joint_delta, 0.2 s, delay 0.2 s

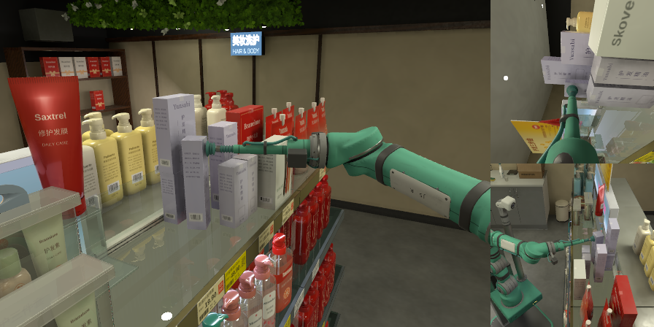R joints -11 -10 -1 92 66 64 -20, 522 346 1474, 42 91 0, 20 -10 -97, 0. Torso joints 431. Camera -137 479 1652, 91 -29 -30, -31 -95 -1

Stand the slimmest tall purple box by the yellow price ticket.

R499506495487492499514500
